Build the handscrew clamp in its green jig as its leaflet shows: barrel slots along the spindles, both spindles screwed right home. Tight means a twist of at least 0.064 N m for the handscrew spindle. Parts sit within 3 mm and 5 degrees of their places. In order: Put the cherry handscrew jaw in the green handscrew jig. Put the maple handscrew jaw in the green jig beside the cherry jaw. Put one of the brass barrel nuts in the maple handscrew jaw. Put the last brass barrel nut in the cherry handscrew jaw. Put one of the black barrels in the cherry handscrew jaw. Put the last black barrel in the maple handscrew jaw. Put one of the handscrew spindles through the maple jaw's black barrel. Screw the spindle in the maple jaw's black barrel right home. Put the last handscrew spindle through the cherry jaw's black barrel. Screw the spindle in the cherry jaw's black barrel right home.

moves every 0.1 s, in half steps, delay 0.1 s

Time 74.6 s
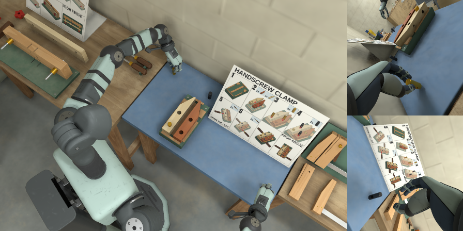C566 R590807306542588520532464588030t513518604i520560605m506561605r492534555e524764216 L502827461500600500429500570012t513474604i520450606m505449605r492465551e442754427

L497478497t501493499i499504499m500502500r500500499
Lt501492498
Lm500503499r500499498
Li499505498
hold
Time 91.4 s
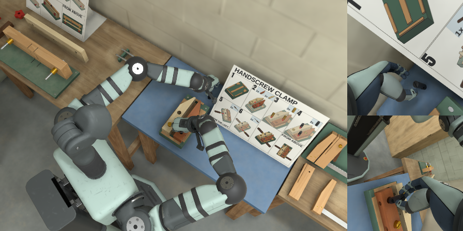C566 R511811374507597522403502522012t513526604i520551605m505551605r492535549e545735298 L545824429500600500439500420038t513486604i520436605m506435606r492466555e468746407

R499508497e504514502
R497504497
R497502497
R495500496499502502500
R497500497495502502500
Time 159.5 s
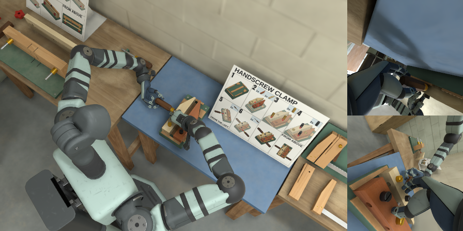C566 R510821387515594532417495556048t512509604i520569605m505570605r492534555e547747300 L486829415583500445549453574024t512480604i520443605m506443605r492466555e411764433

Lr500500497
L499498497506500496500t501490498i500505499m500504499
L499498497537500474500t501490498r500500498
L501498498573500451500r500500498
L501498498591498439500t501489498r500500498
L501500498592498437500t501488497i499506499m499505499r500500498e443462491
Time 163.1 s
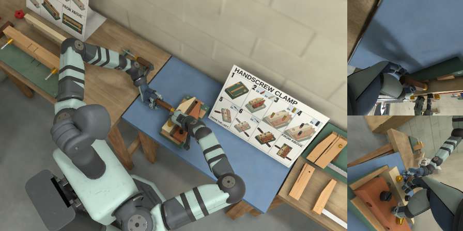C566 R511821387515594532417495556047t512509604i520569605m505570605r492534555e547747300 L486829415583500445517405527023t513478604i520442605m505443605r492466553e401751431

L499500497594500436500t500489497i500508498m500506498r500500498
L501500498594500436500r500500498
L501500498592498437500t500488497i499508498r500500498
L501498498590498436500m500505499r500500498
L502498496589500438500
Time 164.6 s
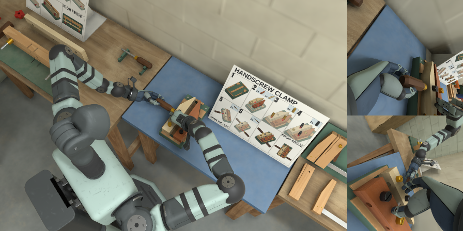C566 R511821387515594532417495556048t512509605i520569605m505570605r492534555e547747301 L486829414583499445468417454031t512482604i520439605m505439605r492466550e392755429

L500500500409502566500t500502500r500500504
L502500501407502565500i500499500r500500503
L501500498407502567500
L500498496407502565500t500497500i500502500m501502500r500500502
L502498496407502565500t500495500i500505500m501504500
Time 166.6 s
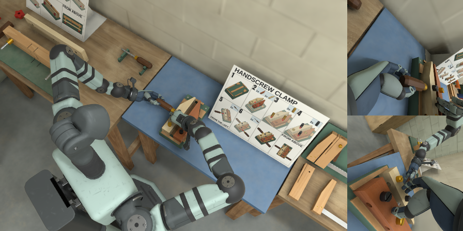C566 R510821387515594532417495556048t512509604i520569605m505570605r492534555e547747300 L487829415583501445453448429023t512478604i520443605m505443604r492466550e397766431

L499500493559500458500t500497500i500502500m500501500
Rt504500500 L499500493530500476500t500501500i500499500m500499500r500500501e516546494
L500498496511500489500
Lt500501500m500499500
Lt500501500i500499500m500499500
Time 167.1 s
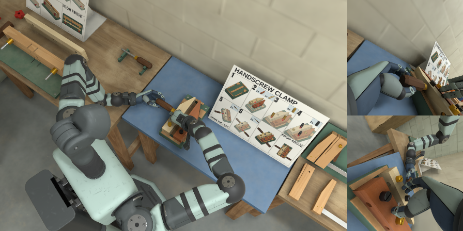C566 R511821387516594532417495556048t513509605i520569605m505570605r492534555e547747300 L486829415584500445445491417026t512480604i520441605m505441605r492466550e402777430

Lt500503500i500497500m500497500
Lt500504500i500496500m500496500
Li500497500
Lt500503500r500500502
Lr500500503
Lr500500504
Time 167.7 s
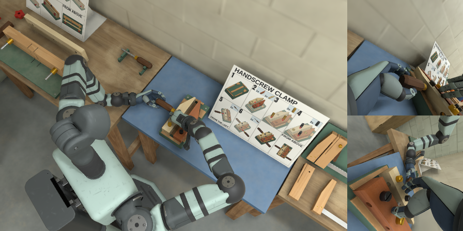C566 R511821387515594532417495556048t512509604i520569605m505570605r492534555e547747300 L487829414583500445445491417034t512484604i520437605m505437605r492466551e402777430

Li500499500
L501500498
Lt501501500
Lm500499501r500500501
L501500498
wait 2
L500498500462500527500
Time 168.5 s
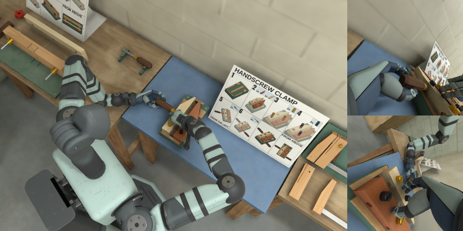C566 R511821387515594532417495556048t512509604i520569605m505570605r492534555e547747300 L487829415583500445445491417037t513485604i520436605m505436606r492466556e403777430

L502498501423500554500
L499498497408500563500
Re502510501 L497500497408502563500e452430491
L498500499407502565500
L499500502408502568500
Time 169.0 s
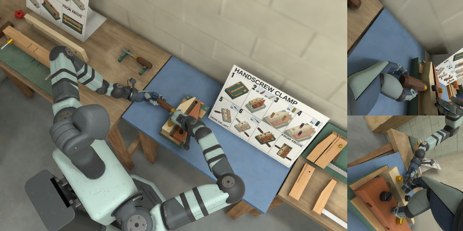C566 R510821387515594532417495556048t512509604i520569605m505570605r492534555e547747300 L487829414583498445466420451037t513485604i520436605m505436606r492466556e391758429

L500500500408502570500
L501498498408502568500
L501500498407502565500
Rt504501501 L501500498407502565500t500499501i500502500m500502500
L501500498407502565500t500495501i500505500m500506500
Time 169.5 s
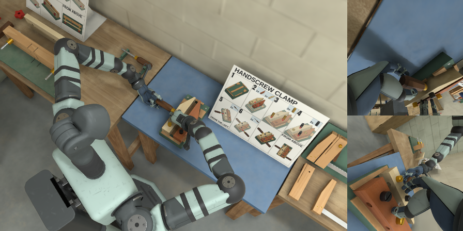C566 R511821387515594532417495556048t512509604i520569605m505570605r492534555e547747300 L487829415583500445522408534037t513485604i520436605m505436606r492466556e406753432

L500498496413502561500t500495500
L498500495439500542500t500494500i500505500m500506500
L499498497476500516500t500498500i500501500m500501500
L501498498528500479500t500494499i499502500m500502499r500500499
Rt503500500 L501498498570500452500t501490498i499503499m500504498r500500497
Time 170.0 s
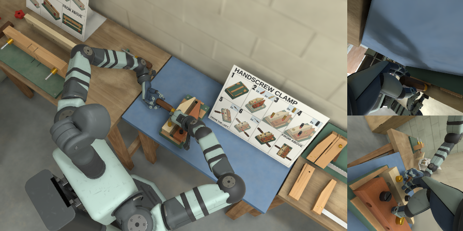C566 R510821387516594531417495556048t512509605i520569605m505570605r492534555e547747300 L487829415583500445547447571027t513481605i520442605m505442606r492466556e411760433

L499498497588498440500t500495499i500502500m500503499
L499500497592498437500t500495499m500503499
Rt504500500 L499500497594500436500t500494498i500503499m500504499r500500498e433488489
L501500498594500436500t500492498r500500498
L501500498594500436500t500490498i499503499m500504499r500500498
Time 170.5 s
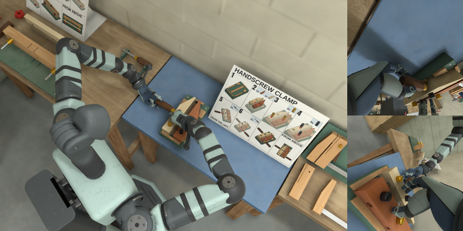C566 R510821387515594532417495556048t512509605i520569605m505570605r492534555e547747300 L487829414583500445501400502024t513479604i520443605m505443605r492466552e396752430

Rt504500500 L501500498594498438500t500489497i499504499m500505498r500500498
L501500498592498437500t500489497r500500498
L501498498593500435500t500488497i500506499m500506498r500500498
Rt504500500 L501498498593500435500r500499498
L502500496587498437500t499490498i500504499m500505499
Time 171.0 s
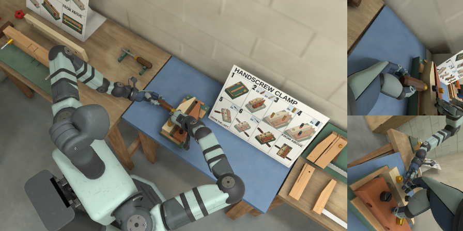C566 R510821387515594532417495556048t512509604i520569605m505570605r492534555e547748300 L487829414583500444453447430023t513479604i520443605m505443605r492466549e396766430

L500500496562498457500t500496500i499501500m500502500r500500501
L500500496528500479500t500500499i499499500m500499500
Rt504500500 L502498496480500511500t500501500
L501500498436500543500i500499500m500499500
L500498500415500557500t500501500i500499500m500498500
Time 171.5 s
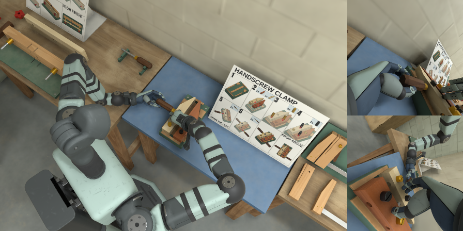C566 R511821387515594531417495556048t512509604i520569605m505570605r492534555e547747300 L487829414583500445447472420026t513480604i519442605m505442605r492466550e398769431

Re503508499 L498498499411502562500t501502500i500497500m500497500e449424492
L498500499410502564500t501504500i500496500m500496500
Rt505500501 L498500499409502566500t500503500m500496500
L500498500409500566500r500500503
L502498501407500567500t499501500i500499500r500500504
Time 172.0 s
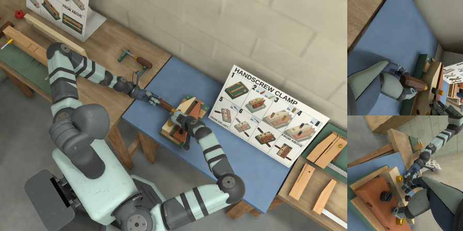C566 R510821387515594532417495556048t512509604i520569605m505570605r492534555e547748300 L487829414583499445484404477034t513484604i520438605m505438605r492466550e395753430

L501498498407502567500i500499500m500499500r500500504
L501500498407502565500t499499500i501500500m501500500r500500504
L502500496408502563500t500495500i500504500m501504500
L500498496408502563500
L498498495430502548500t500495500i500505500m500505500
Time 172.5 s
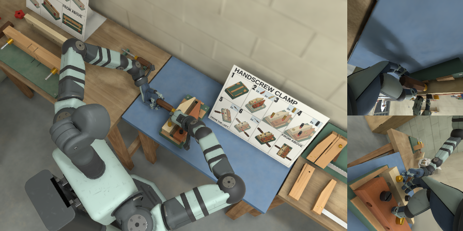C566 R511821387515594532417495556048t512509605i520569605m505570605r492534555e547748300 L487829415584500445538428558031t513482604i520439605m506439605r492466556e411759433

L497498497463502526500t500496500i500505500m500505500
L499498497513500490500i500501500m500501500r500500499
L501498498559498458500t501492498i500502499m500502499r500500497
L501498498586498441500t501489497i499503499m499503498
L499500497594500438500
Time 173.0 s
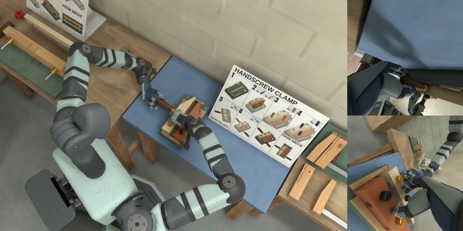C566 R511821387516594532417495556048t512509605i520569605m505570605r492534555e547748300 L487829415584499445536425555024t513479604i520442605m506442605r492466554e408754432

L499500497594500438500i499505499m500504499r500500498e439476490
L499500497592500437500r500500498
L501500498594498436500t500489498i500507499m500505499r500500498
L501498498594498436500r500500498
L501500498592500437500r500500498
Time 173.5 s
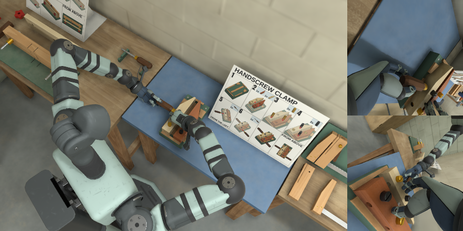C566 R510821387515594532417495556048t512509605i520569605m505570605r492534555e547748300 L487829414583500445482405473023t513478604i520443605m505443605r492466551e393755430

L502500496592500437500
L502500496589498438500t500488497r500500498
L502500496589498438500
L500498496572500448500t500494498i499503499m500502499
L500498494542500468500t501500500i500501500m500501500r500500501
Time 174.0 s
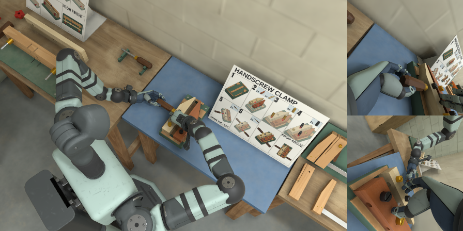C566 R510821387515594532417495556048t512509605i520569605m505570605r492534555e547748300 L487829415583501445447475419022t512478604i520443605m505443605r492466548e402773431

Rt504500500 L502500494498500499500t500501500i500499500m500499500
L502500496452502532500t500501500
L501498498423502554500t500501500i500499500m500499500
L500498500412500560500t500501500i500499500m500498500
L498498499411500562500t501505500i500495500m500495500e465432492
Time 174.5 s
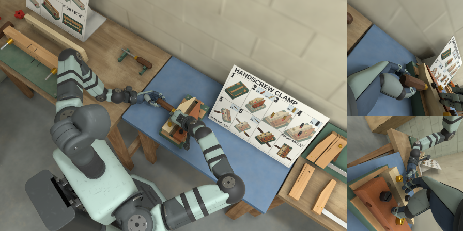C566 R511821387515594532417495556048t512509604i520569605m505570605r492534555e547748300 L487829414583500445454443431027t512481604i520441606m505442605r492466549e395761430

L498500499410502564500m500494500r500500503
L500500500408502568500t500504500m500496500r500500504
L500500500408502568500r500500505
L502498501407500565500
L501500498407500565500
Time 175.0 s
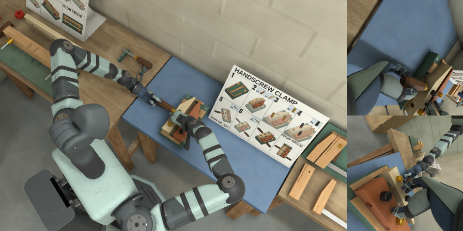C566 R511821387515594532417495556048t512509604i520569605m505570605r492534555e547748300 L487829414583500445503400505036t513485604i520437606m505436605r492466554e401751431

L500500496407502565500t500496500i500504500m500502500
L500498496408502563500t500494500i500506500m500504500
L499498497420502555500i500506500
L499500497448502535500t500495500i500505500m500504500
L500500496477502514500t500496500m500504500
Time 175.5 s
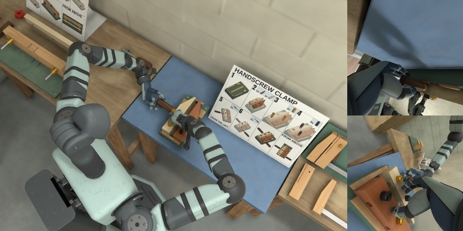C566 R511821387515594532417495556048t512509604i520569605m505570605r492534555e547747300 L487829415584500445547447571027t512481605i520442606m505440605r492466555e413763433

Lt500499499m501500500
L500498496499500502500t501494499i499504499m500501500
Rt504501501 Lt502489497i499506498m500503499r500500498
Lt502486497i499506498m500504499
Lr500500497
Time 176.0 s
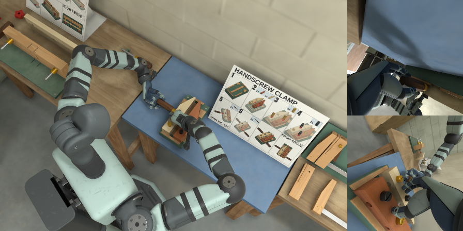C566 R511821387515594532417495556048t512509605i520569605m505570605r492534555e547747300 L487829414583500445549453574024t512480604i520444605m505443605r492466554e413764433

L499498497503500497500t502486497i499507498m500504499
L499498497531500478500t502487497r500500498
L499500497567500455500r500500498
L499498497588498440500
L499498497592498437500m500503499r499500498
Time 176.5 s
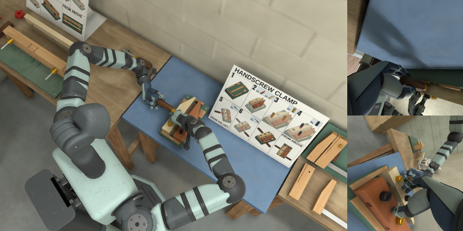C566 R511821387516594532417495556048t512509605i520569605m505570605r492534555e547747300 L488829414583500445535423553023t513479604i520444605m505444605r492466551e408753432

Rt504500500 L500500500592500437500e441478490
L500500500594500436500t500487497r500499498
L501500498594498436500
L501498498594498436500
L501500498592500437500r500499499
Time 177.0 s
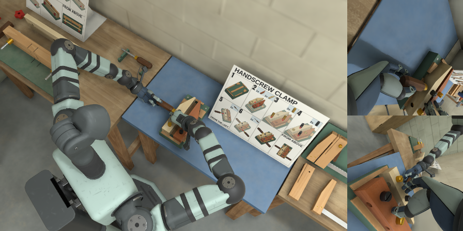C566 R510821387515594532417495556048t512509605i520569605m505570605r492534555e547748300 L488829414583499445480406471023t512479604i520444605m505444605r492465548e394754430

L502500496588500440500
L502500496588498440500
L502500496589498438500t501488497
L500500496571500450500t500494499i499503500m500502500
L500498494539500469500t500501500i500499500m500499500
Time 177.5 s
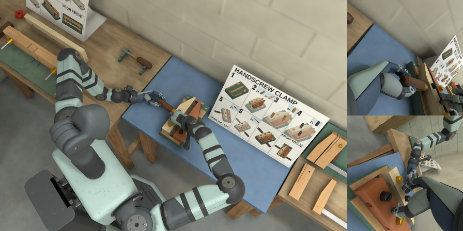C566 R510821387515594532417495556048t512509605i520569605m505570605r492534555e547748300 L487829414583501445447476419023t513479604i521444605m505443605r492464547e402773431

L502498496493500501500e490502498
L501498498446500536500e452444501
L501498498417500558500t500501500i500500499m500499500
Rt504501500 L501500498408502563500t501501500i500498500m500498500
L500500500406502564500t501505500i500494500m500494500r500500501
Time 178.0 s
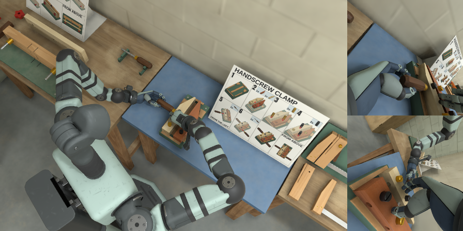C566 R510821387516594532417495556048t512509605i520569605m505570605r492534555e547748300 L488829414583500445456440433026t512481604i521442605m505442605r492464547e393761430

L498500499407500567500i499493500m500493500r500501504
L497500501408500568500i499496500m500496500
L500500500408502568500t500501500r500501505
L501500498407502565500r500501504
L501498498407502565500t500499500r500501504
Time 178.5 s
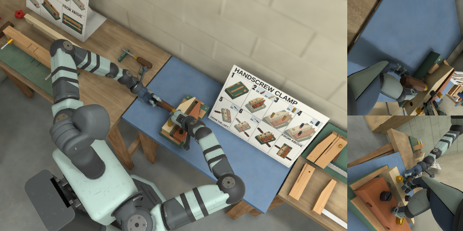C566 R511821387515594532417495556048t512509604i520569605m505570605r492534555e547748300 L488829414584500445506401510037t513485604i520436605m505436605r492466552e401751431

L501498498408502563500t500495500i500503500m500503500
L502498496408502563500t500495500i500505500m500504500
Rt504500500 L500500496429502550500t500495500m500504500
L497500497460502527500t500496500i500505500m500504500
L499498497507500494500t500501500i500504500m500504500
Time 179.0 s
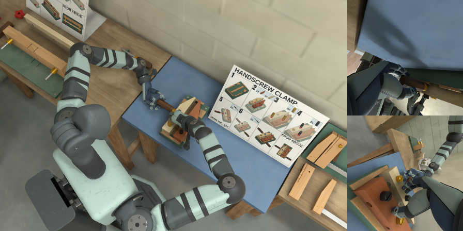C566 R511821387515594531417495556048t512509604i520569605m505570605r492534555e547748300 L488829414583501445548449571028t513481605i520441605m505440605r492466555e412763433

L499498497556500461500t500499500i501500500m500499500
L499498497585498443500t501495499i500501500m500500499r500500499
L501498498594498438500t501492498i500502499m500501499r500500497e447450493
L499500497592500437500t501491498i499504499m500504499
Rt505500501 L499500497594500436500t499491498i499504499
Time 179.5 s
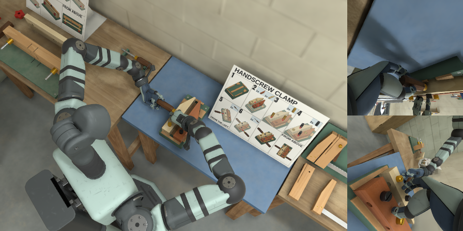C566 R511821387515594532417495556048t512509604i520569605m505570605r492534555e547748300 L488829414584500445517405526024t515478604i520443605m505441604r492466554e402751431

L499500497594500436500t498491498m500504499r500500498
L500500496592500437500t496489497i500505499m500504499r500500498
L500500496594498436500m500505499r500500498
L499500493592498437500t494491497r500500498
L498500495592500437500t493492498m500506498r500500498
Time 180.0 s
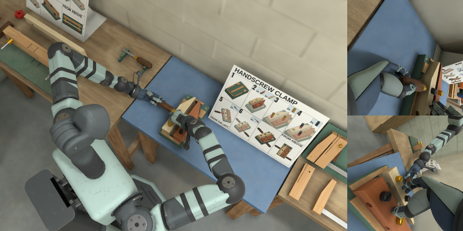C566 R510821387515594532417495556048t512509605i520569605m505570605r492534555e547748300 L488829414583500445463425445020t517476604i520444605m505442605r492466551e393761430

L500502496593500435500t494493498
L497504492574498449500t497497499i500501500m500503499
L495508491544498469500t499501500i500497500m500499500r500500501
L498506495517500485500t497503501i500496501m500498501
L498506495t496504501m500498500
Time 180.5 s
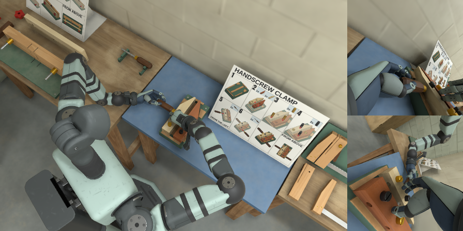C566 R510821387515594532417495556047t512510605i520569605m505570605r492534555e547748300 L488828414584500445446490417017t522473603i520446604m505442604r492466549e404776430

Lt495504500i500497500m500498500
Lt495504500m500498500
Lt497505500i500495500m500496500
Lt498505500m500497500
Li500497500
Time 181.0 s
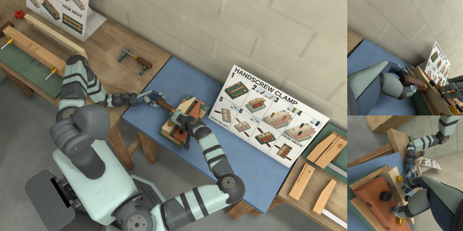C566 R511821387515594532417495556048t512509605i520569605m505570605r492534555e547748300 L488829414584500445445491417029t517480604i520440605m505438605r492466550e404777430

Lt499502500i500498500r500500502
Lt498502501r500500503
L501498498480500516500t497502501m500499501r500500504
L500498500447502538500i500499501r500500503
Rt504500500 L499498502426502551500t498501500m501499500r500500502
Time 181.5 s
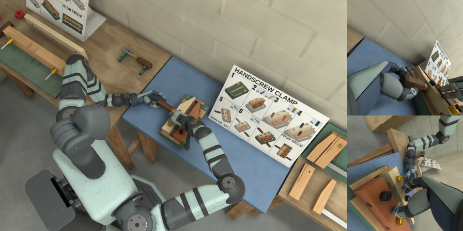C566 R511821387515594532417495556048t512509605i520569605m505570605r492534555e547748300 L488829414583500445446477419035t515484604i520437605m505437605r492466553e400771431

Re503508499 L498498499418500556500i500499500e446422494
L499500497416500560500r500500501
Rt504500500 L498500499418502561500t499500500
L500502500419502559500
L500500500419500559500
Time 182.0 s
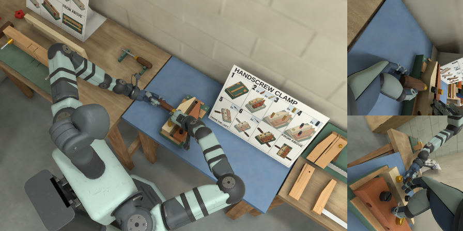C566 R510821387515594532417495556048t512509604i520569605m505570605r492534555e547748300 L487829414583499445476409466036t513485604i520436605m506436605r492466555e394754430

Rt504500500 L501500498418500561500t500496500i500504500m500503500
L501498498419502559500t500495500m500504500
L501498498435502546500i500505500m500504500
L501498498463500526500t500496500i500504500m500504500
L500500496503500497500t500497500i500504500m500504500
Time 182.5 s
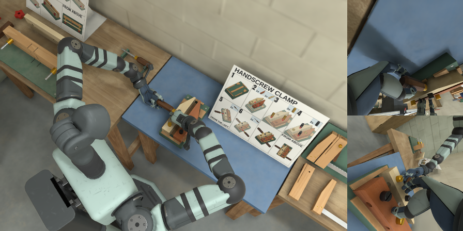C566 R511821387515594532417495556048t513509604i520569605m505570605r492534555e547748300 L488829414583500445522408532028t513481604i520441605m506440605r492466555e405751432

L499498497543500470500t500497500i500503500m500504500
L499498497565500454500i500501500m500501500
L500498496571500450500t500492498i499502499m500502499r500500498
L500500496573500451500t500488497i499504499m499504498e457524493
Rt504500501e499502502 L499500497573498451500t498488497r500500497
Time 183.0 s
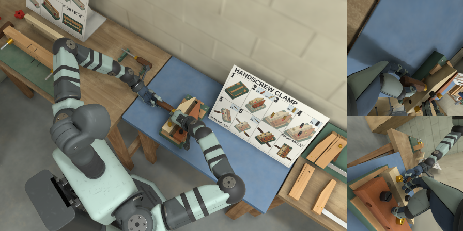C566 R510821387515594532417495556048t512509604i520569605m505570605r492534555e547748300 L488829414583500444491401487024t516479604i520443605m505442605r492466554e395753430

L501500498573498451500t495488497i500507499m500506499
L500500496573500451500i500505499r500500498
L498500495558500460500t498496499i500502499m500503499r500500499
L498500495534498475500t501501500i500499500m500499500r500500501
L500500496531500478500t500502500i499498500
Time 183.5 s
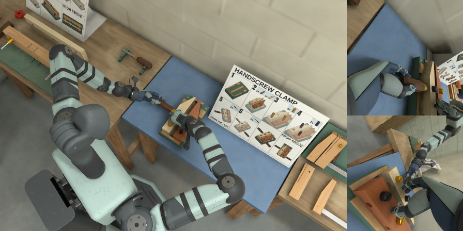C566 R510821387515594532417495556048t512509605i520569605m505570605r492534555e547747300 L488829414583501445458435436021t518477604i520444605m505443605r492466552e394762430

L500500496543500470500m500498500
L500500496552500464500t498502500i500498500m500498500
L500500496554500460500t498502500i500498500m500498500
L500500496544500467500t498504500i500496500m500496500
L500500496529500478500t499504500m500497500
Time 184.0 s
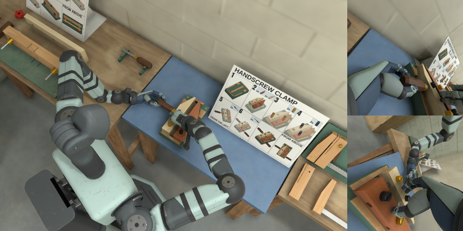C566 R511821387515594532417495556048t512509605i520569605m505570605r492534555e547747300 L488829414583501445446480418028t518481604i519441605m505440605r492466553e402775430

L502498496514500488500t499503500i500497500
Lt498502500r500500501
Lt497501500r500500502
Lt497501500i501499500m501499500
hold
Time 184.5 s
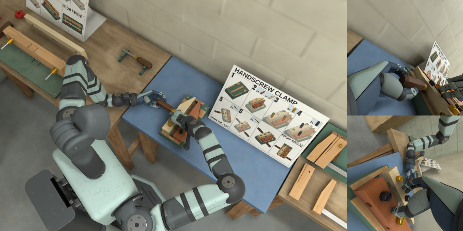C566 R511821387515594532417495556048t512509605i520569605m505570605r492534555e547747300 L488829414583500445445491417036t514485604i520437605m505436605r492466555e404777430

Lt498501500r500500501
Rt504499500
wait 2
R500496496 L495498502497500503500t500502500i500498500m500498500
R500476496 L485498509490500509500
R499452497 L473496517483500515500
R499438497t498500500 L465494520478500517500
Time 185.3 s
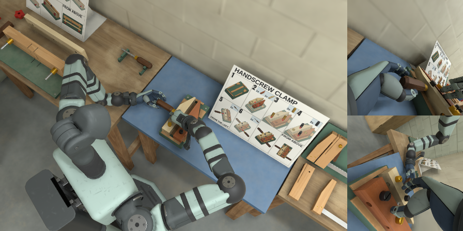C566 R511818387515594531417495556049t516508605i520569605m505570605r492534555e547744299 L486829416583500445445484418039t513487604i520435605m506434605r492466555e400773430

R498440495t497501500 L464486519476500516500
R500450496 L468474519479500515500
R499466497 L477454512487500510500
R501486498t499500500 L488432503496500505500e384488446
L482430486499500502500e363524418
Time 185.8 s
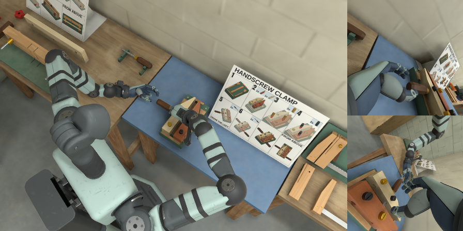C566 R511805387515594532417494556048t513509605i520569605m505570605r492534555e546738297 L478822420583500445449464422040t513487604i520435605m506434605r492466555e377764423

L460450466500500500500e376544404
L452478460e417538419
L459498468
L474506478
hold
